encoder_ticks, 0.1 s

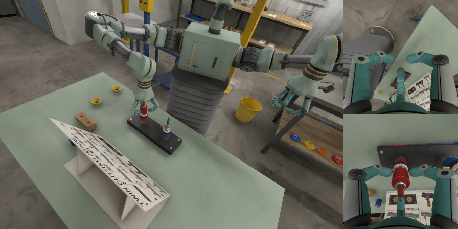R joints 109 48 -113 127 -112 90 -169, 395 -213 119, 0 0 -100, 79 62 0, 42, tips 0 -29 132, 25 14 132, -24 14 132. L joints 141 67 -112 119 -107 130 45, 344 349 315, 0 -1 -100, 76 65 -1, 29, tips 0 22 133, 19 -11 132, -20 -11 132. Torso joints 346. Base. Camera 924 16 685, -70 -11 -71, -29 95 13
3285,2590,763,3490,775,3070,131,42,0,-29,132,25,14,132,-24,14,132,3657,2813,774,3402,826,3523,2563,29,0,22,133,19,-11,132,-20,-11,132,346,0,0,2048

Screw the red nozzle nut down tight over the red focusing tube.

3283,2590,764,3489,774,3072,141,32,0,-23,132,21,12,132,-20,12,132,3657,2813,774,3402,826,3523,2563,29,0,22,133,19,-11,132,-20,-11,132,346,0,0,2048
